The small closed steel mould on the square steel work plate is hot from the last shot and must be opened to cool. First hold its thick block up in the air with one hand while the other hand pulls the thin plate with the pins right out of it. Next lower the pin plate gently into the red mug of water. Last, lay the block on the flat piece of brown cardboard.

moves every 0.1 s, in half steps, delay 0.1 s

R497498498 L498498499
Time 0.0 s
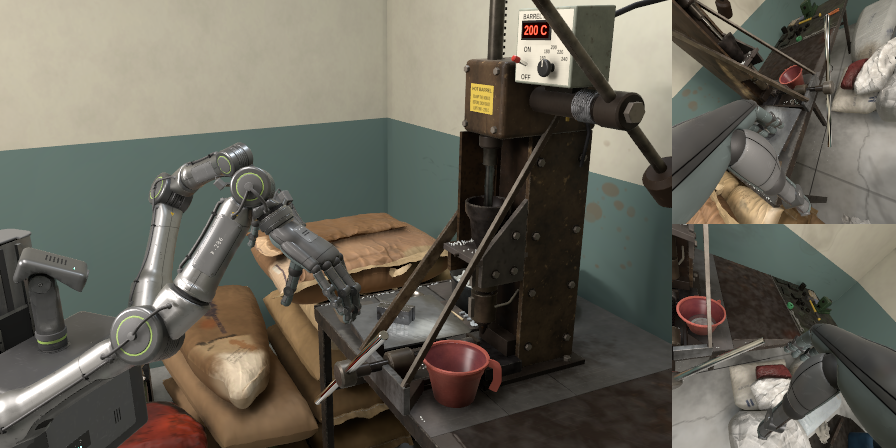C518 R490622514500600500592500461114t518487647i525624648m505625649r485625645l467623622e411631505 L456636637500600500408500539114t518513647i525376648m505376649r485375645l467377622e373615699

R497496498 L498496499
R496492499e499492502 L498490499e503494499
R496484499e502488501 L496484499e504486501
R496476499e502480501 L496476499e503478502
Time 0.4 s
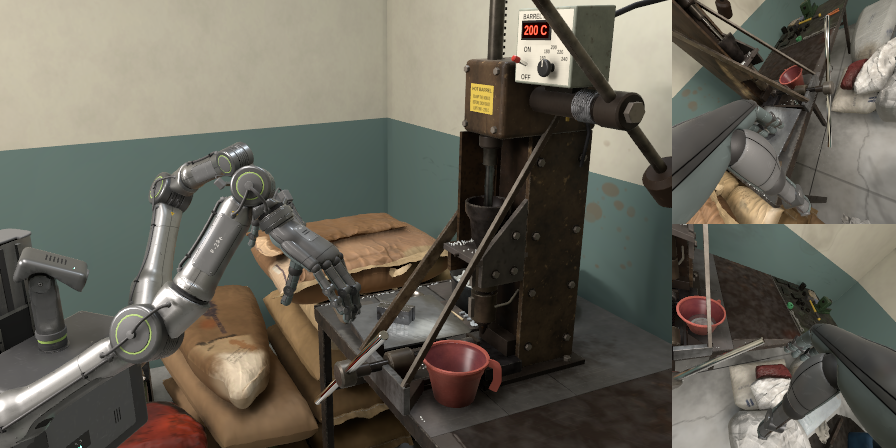C518 R490621513500600500592500461114t518487647i525624648m505625649r485625645l467623622e411630505 L456635637500600500408500539114t518513647i525376648m505376649r485375645l467377622e373615699

R497470498e501470503 L496468499e503472502
R497462498e501462503 L498460499e504462501
R497452498e501454503 L498452499e504454501
R496444499e498446503 L497446498e503448499
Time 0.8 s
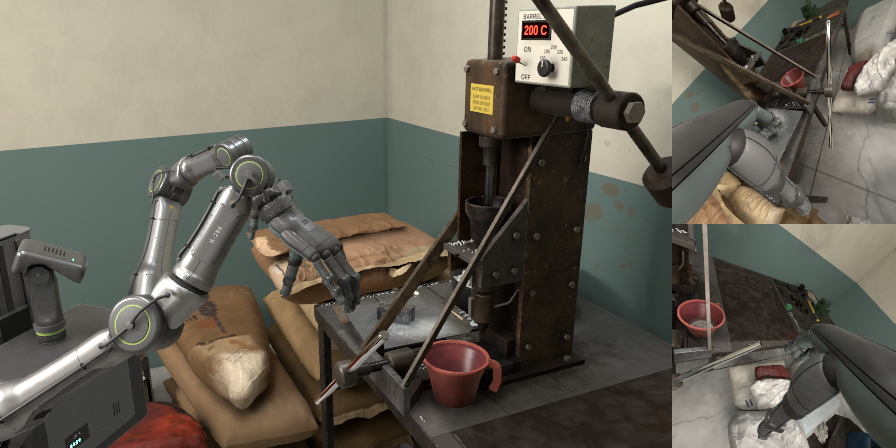C518 R490616513500600500592500461114t518487647i525624648m505625649r485625645l467623622e411625505 L456630637500600500408500539114t518513647i525376648m505376649r485375645l467377622e373610699

R496440499e493436507 L497440498e501442496
R496436499e489430509 L496436499e498440492
R497438498e490434508 L497436501e500442493
R497440498e494438506 L498440499e501444496
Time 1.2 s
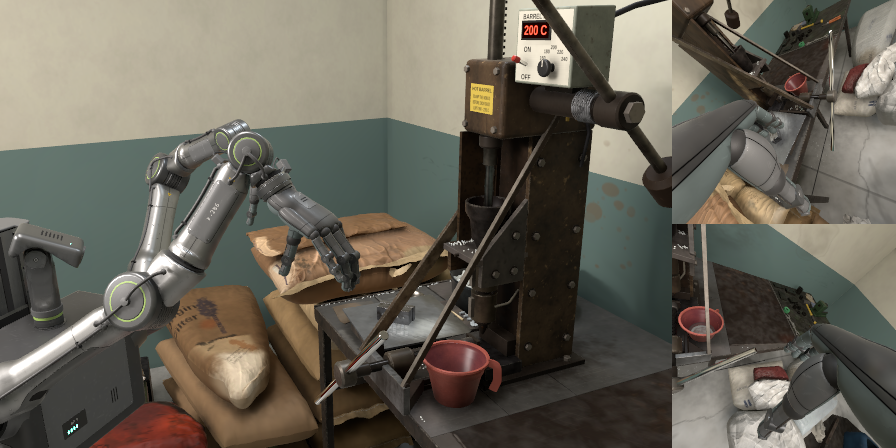C518 R489605513500600500592500461114t518487647i525624648m505625649r485625645l467623622e410615506 L456619637500600500408500539114t518513647i525376648m505376649r485375645l467377622e372600698

R498446499e498446503 L498446499e503448499
R497448501e501448503 L498448499e504448501
R496448499e501450503 L497446498e504450501
R496446499e501448503 L497446498e503448499
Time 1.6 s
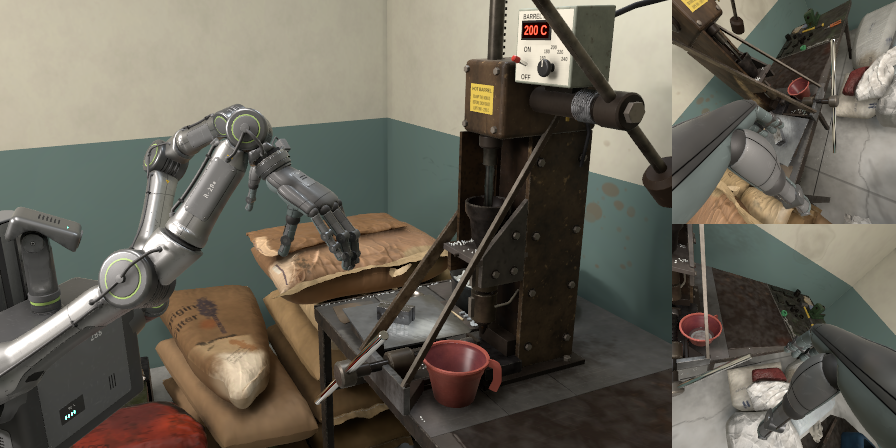C518 R490596513500600500592500461114t518487647i525624648m505625649r485625645l467623622e409604506 L456610637500600500408500539114t518513647i525376648m505376649r485375645l467377622e372590698

R497444498e498444503 L497444498e503446499
R497444498e498442503 L496444499e503446499
R496446499e501446503 L496446499e504448501
R496450499e503452499 L496448499e505450503
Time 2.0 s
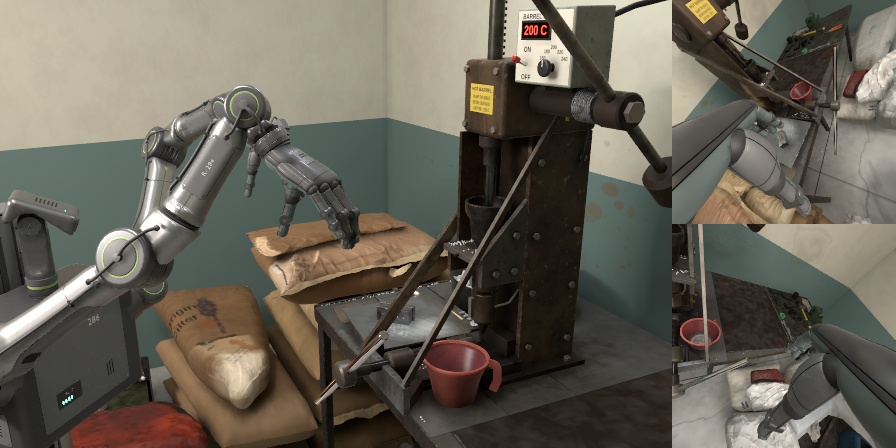C518 R490586513500600500592500461114t518487647i525624648m505625649r485625645l467623622e409595506 L456600637500600500408500539114t518513647i525376648m505376649r485375645l467377622e372581698

R496448499e501448503 L498446499e504448501
R497448498e501448503 L498446499e504448501
R496444499e497442505 L498444499e504446498
R494444498e498446503 L496444499e503448499
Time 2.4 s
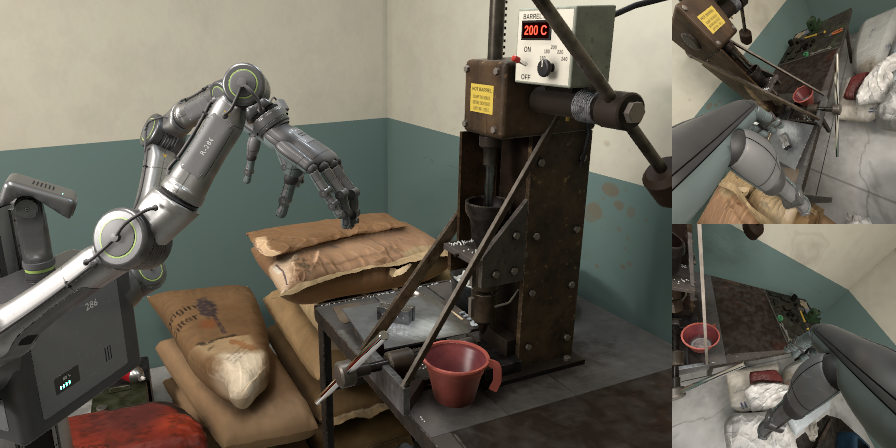C518 R490577514500600500592500461114t518487647i525624648m505625649r485625645l467623622e409586506 L456591637500600500408500539114t518513647i525376648m505376649r485375645l467377622e372572698

R496446499e499448502 L497446498e503448499
R497446498e499446502 L497444498e503448499
R497448498e501448503 L497446498e504448501
R497444498e498444503 L496444499e503446499
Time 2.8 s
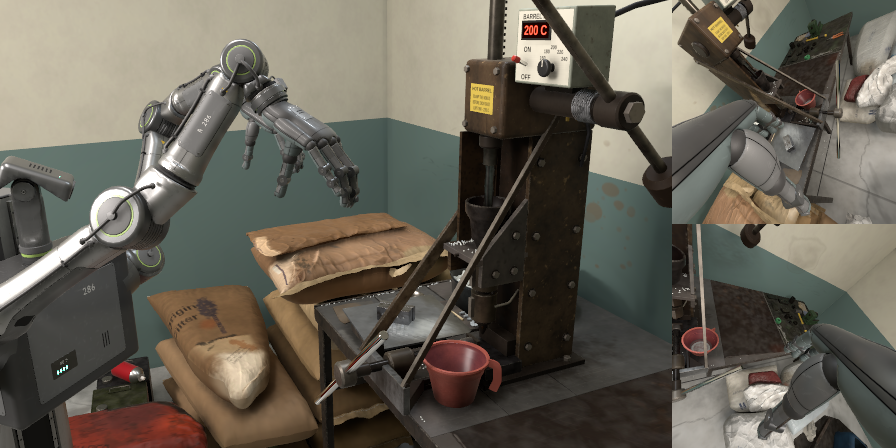C518 R490568514500600500592500461114t518487647i525624648m505625649r485625645l467623622e409577506 L456582637500600500408500539114t518513647i525376648m505376649r485375645l467377622e372563698

R494446498e502448501 L496446499e506448502
R494444498e499446502 L496444499e504446501
R496446499e498444503 L497444498e504446498
R497448498e499446504 L498446499e504448501
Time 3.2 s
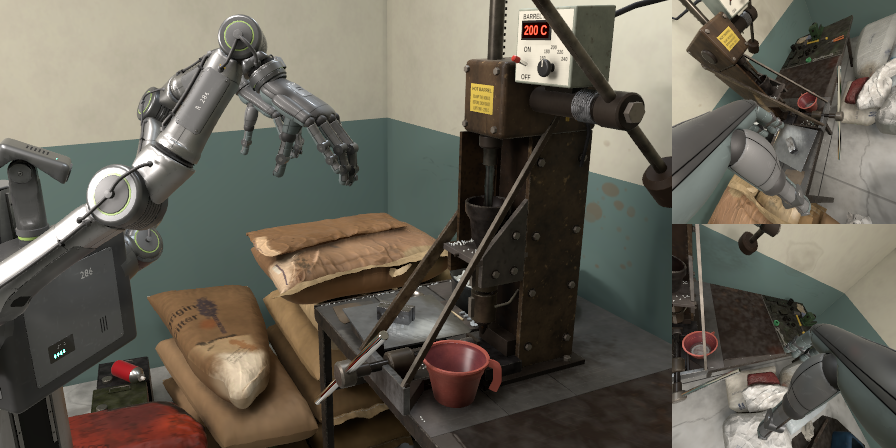C518 R490559513500600500592500461114t518487647i525624648m505625649r485625645l467623622e410567506 L456572637500600500408500539114t518513647i525376648m505376649r485375645l467377622e372553698

R496446499e498446503 L498446499e504448501
R494446498e501448503 L497446498e504448501
R496446499e501448503 L497446498e504448501
R496446499e498446503 L496444499e503446499
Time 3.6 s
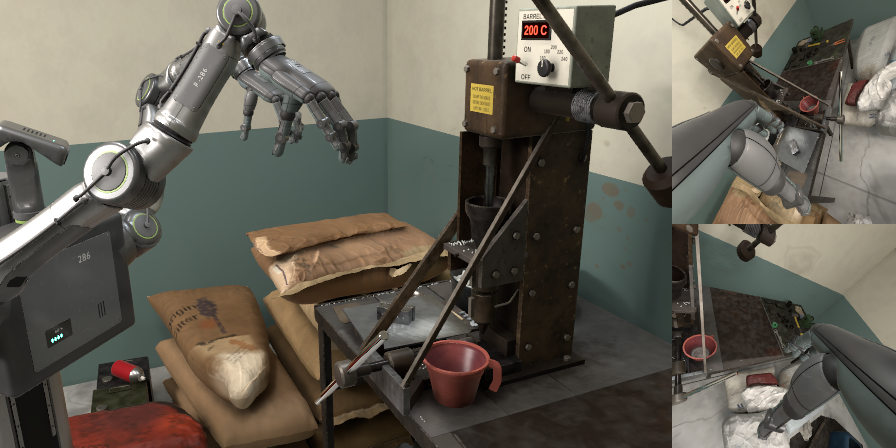C518 R490549514500600500592500461114t518487647i525624648m505625649r485625645l467623622e409558506 L456563637500600500408500539114t518513647i525376648m505376649r485375645l467377622e372544698

R497448498e499446502 L496446499e504448501
R494446498e498446503 L496446499e504448501
R494446498e499448502 L497446498e504448501
R494446498e499446502 L497446498e504448501
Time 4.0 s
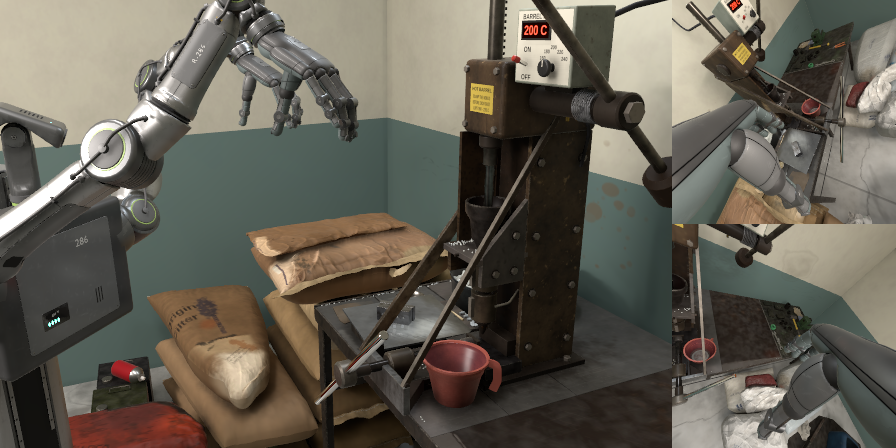C518 R490540514500600500592500461114t518487647i525624648m505625649r485625645l467623622e410549506 L456554637500600500408500539114t518513647i525376648m505376649r485375645l467377622e372535698

R497446498e498444503 L497444498e504446498
R497446498e498444503 L497446498e503448499
R496446499e498446503 L496446499e504448501
R494450498e504454501 L496450499e507452504
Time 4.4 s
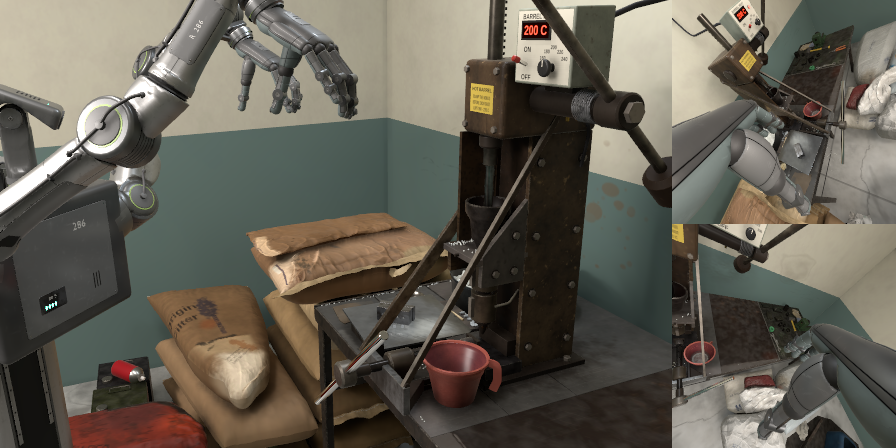C518 R490531513500600500592500461114t518487647i525624648m505625649r485625645l467623622e410540506 L456545637500600500408500539114t518513647i525376648m505376649r485375645l467377622e372525698

R494458498e511466495 L496456499e511456509
R497466498e509472497 L497464498e510464507
R497476498e506478499 L498472499e507472504
R497482498e501480503 L498480499e504482501
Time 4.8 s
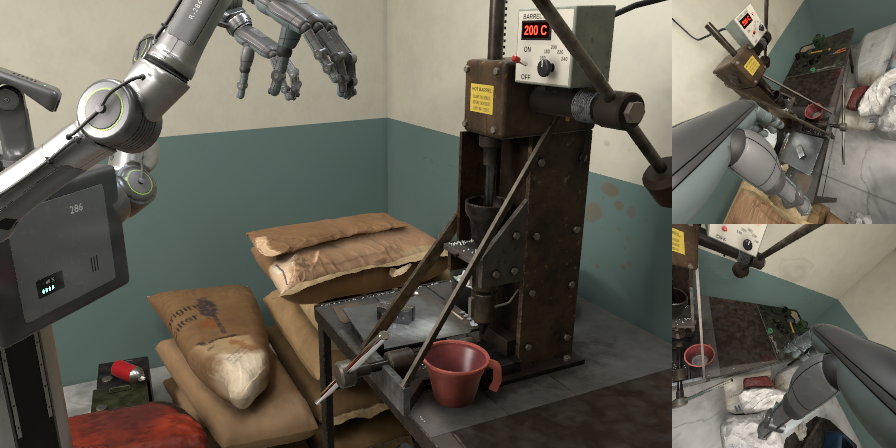C518 R490524514500600500592500461114t518487647i525624648m505625649r485625645l467623622e411533505 L456538637500600500408500539114t518513647i525376648m505376649r485375645l467377622e373518699

R494488498
hold
hold
hold
hold
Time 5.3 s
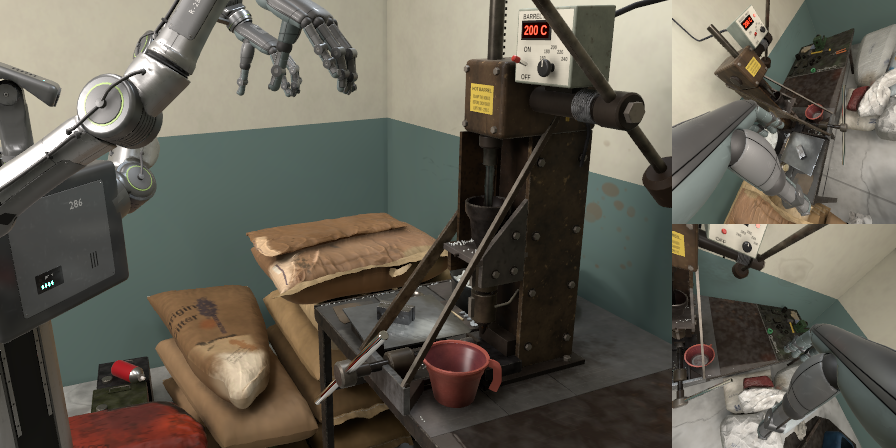C518 R490522514500600500592500461114t518487647i525624648m505625649r485625645l467623622e411531505 L456536637500600500408500539114t518513647i525376648m505376649r485375645l467377622e373515700

hold
L499498502
L502500504
L508502506
L514504507499502497500
L519508510
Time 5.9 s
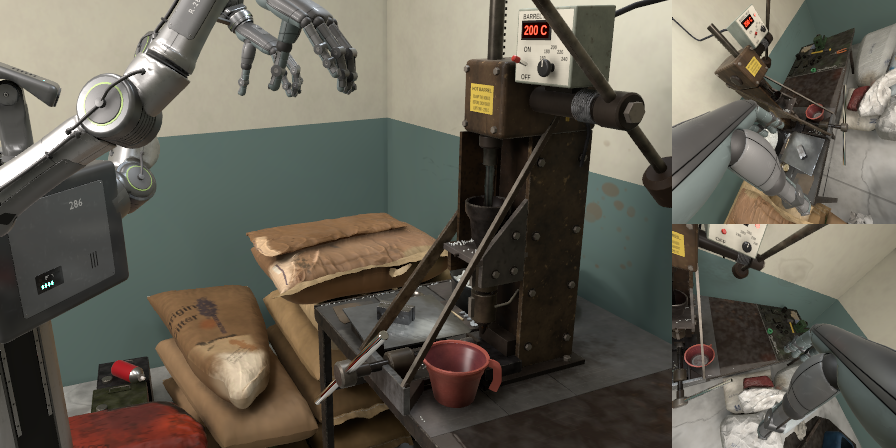C518 R490522514500600500592500461114t518487647i525624648m505625649r485625645l467623622e411531505 L457537638500600500408500539114t518513647i525376648m505376649r485375645l467377622e374516700

L524510514499502497500
L529514517499502497500
L533516519
L539520521499504497500
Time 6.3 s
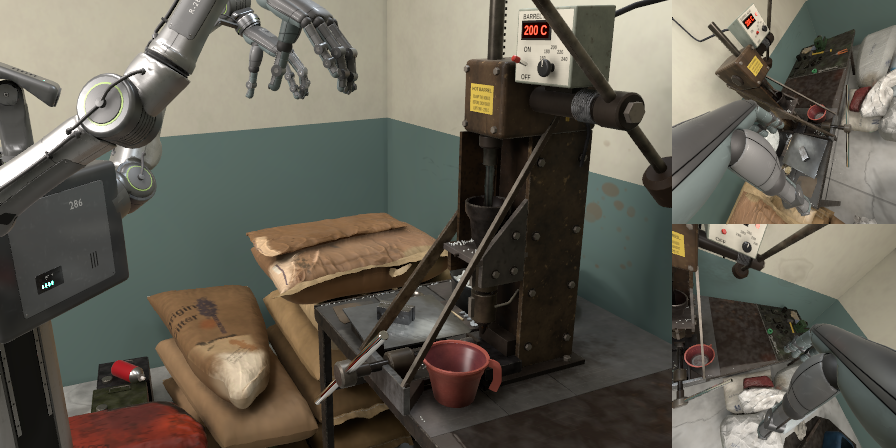C518 R490522514500600500592500461114t518487647i525624648m505625649r485625645l467623622e411531505 L462539640501600499408501540114t518513647i525376648m505376649r485375645l467377622e378519703

L542524523
L547528524501504496500
L550532526501502496500
L554536526499502494500
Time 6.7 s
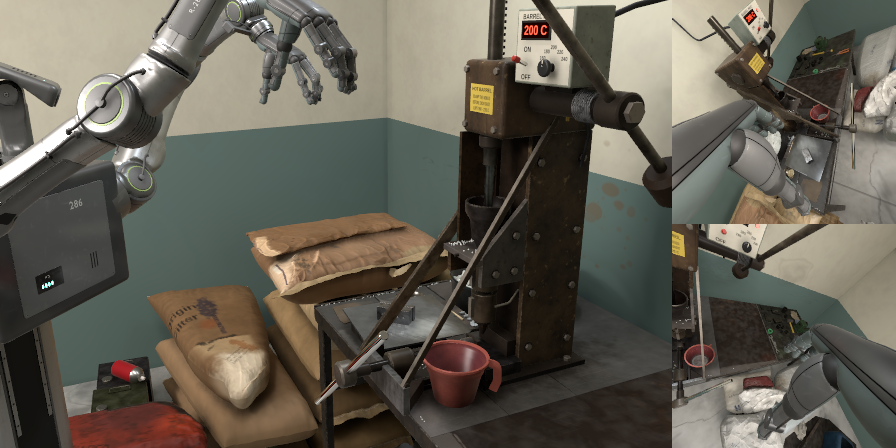C518 R490522514500600500592500461114t518487647i525624648m505625649r485625645l467623622e411531505 L470543644502600499409502542114t518513647i525376648m505376649r485375645l467377622e386525707

L559542527
L562546526499502494500
L563552527
L564556526501504496500
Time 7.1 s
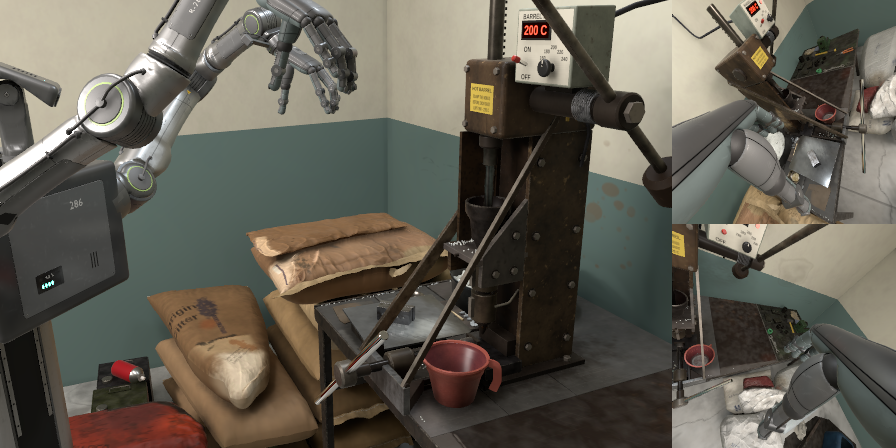C518 R490522514500600500592500461114t518487647i525624648m505625649r485625645l467623622e411531505 L480550649504600498410505543114t518513647i525376648m505376649r485375645l467377622e396535711

L566562524499502497500
L567566522499502497500
L565572521e558582510
L566576520499500497500e564592509
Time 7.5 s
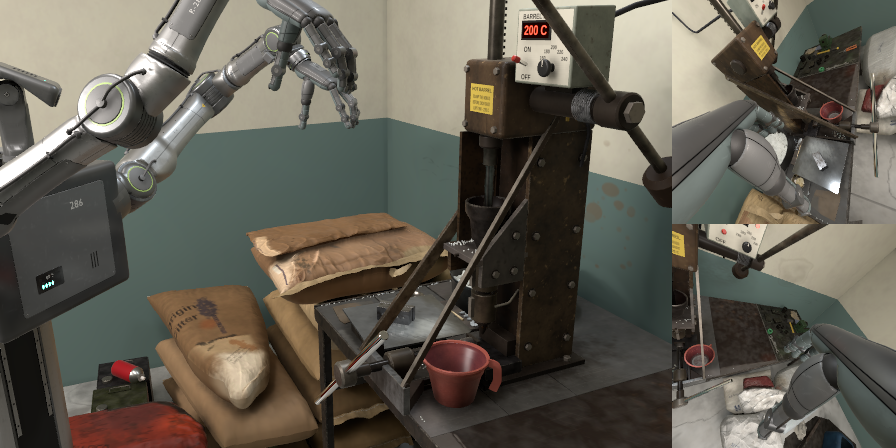C518 R490522514500600500592500461114t518487647i525624648m505625649r485625645l467623622e411531505 L493561653506600497411507545114t518513647i525376648m505376649r485375645l467377622e406546714

L566582517499500497500e566602505
L567586515499500497500e559598501
L563592513
L559594508
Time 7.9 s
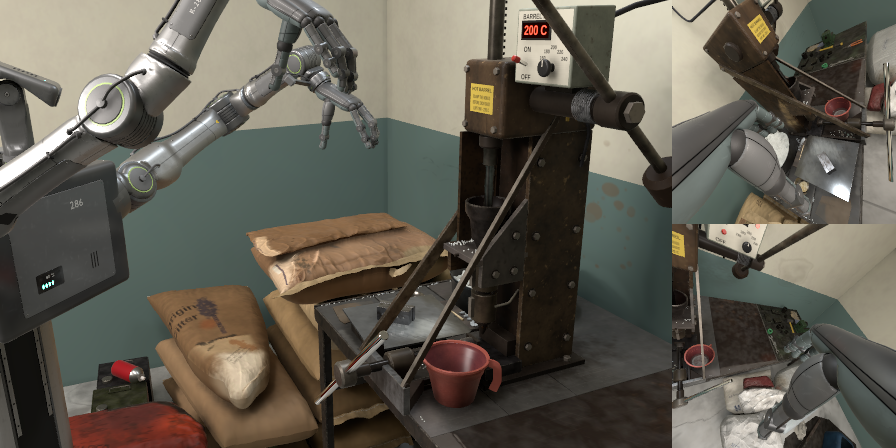C518 R490522514500600500592500461114t518487647i525624648m505625649r485625645l467623622e411531505 L506576656507600496411508545114t518513647i525376648m505376649r485375645l467377622e417561715

L557598504
L555600500
L553602496
L548602493
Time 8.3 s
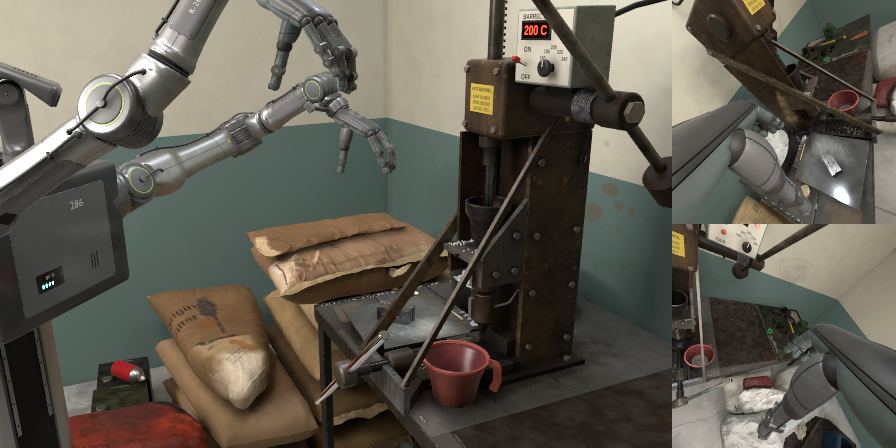C518 R490522514500600500592500461114t518487647i525624648m505625649r485625645l467623622e411531504 L517593658507600496411508545114t518513647i525376648m505375649r485375645l467377622e426578714

L543602490502498501500
L539602488
L536602485
L533600483502500501500
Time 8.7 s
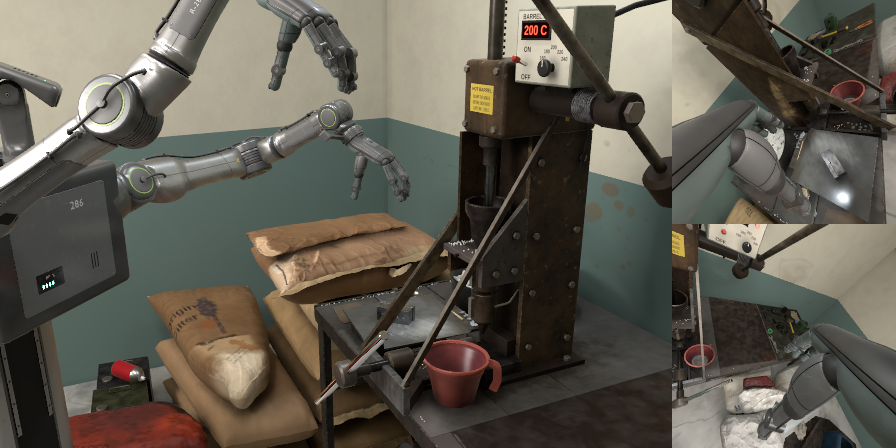C518 R490522514500600500592500461114t518487647i525624648m505625649r485625645l467623622e411531504 L526612656506600496411507544114t518513647i525376648m505376649r485375645l467377622e433595710

L527598482502500501500
L522596478503498502500
L518592476503498502500
L515586474
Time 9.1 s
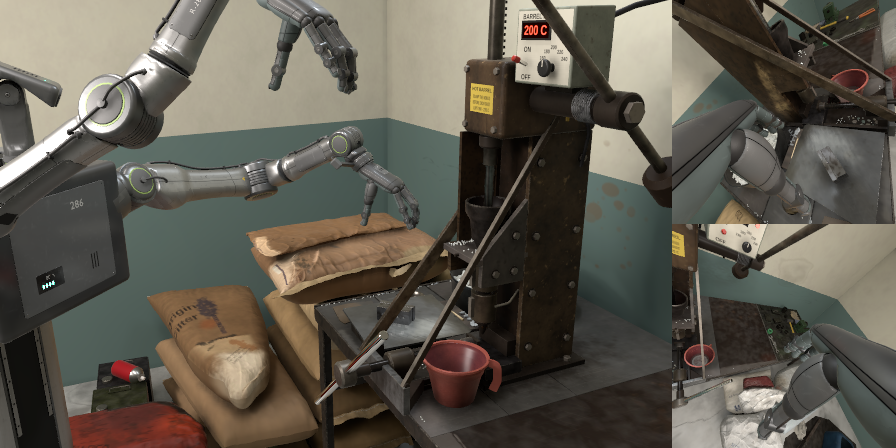C518 R490522514500600500592500461114t518487647i525624648m505625649r485625645l467623622e411531504 L531630653505600497410506544114t518513647i525376648m505376649r485375645l467377622e437610705

L512580474501500503500
L509576475502500504500
L507570476
L505564477
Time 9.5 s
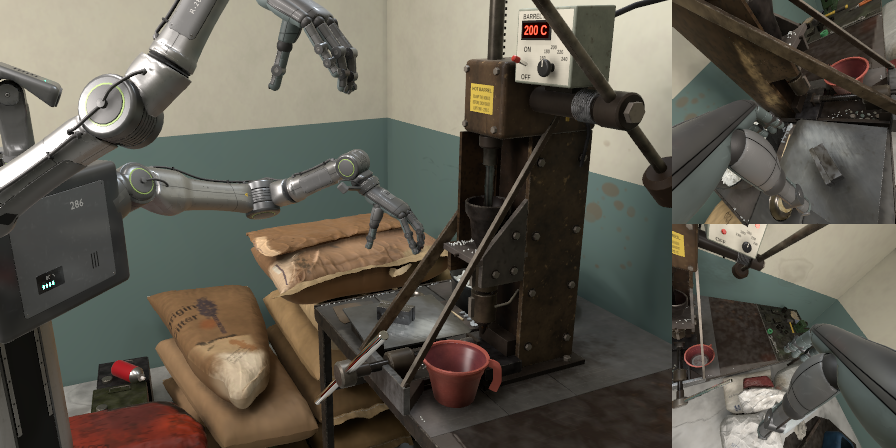C518 R490522514500600500592500461114t518487647i525624648m505625649r485625645l467623622e411531505 L534645649503600498410503543114t518513647i525376648m505376649r485375645l467377622e439622698

L503558478502500501500
L500550481502500501500
L498544482503500502500
L498536484
